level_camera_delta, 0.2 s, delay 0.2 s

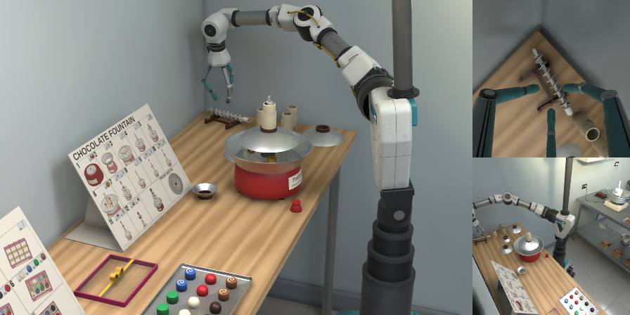R -45 974 2680, 11 98 16, 99 -9 -10, 50, tips 0 -31 199, 27 15 200, -27 16 199. Base. Camera 1078, 0 42 91, 100 0 0

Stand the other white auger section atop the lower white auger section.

R503538505500502500501t500500500i500500500m500500500 B500500500
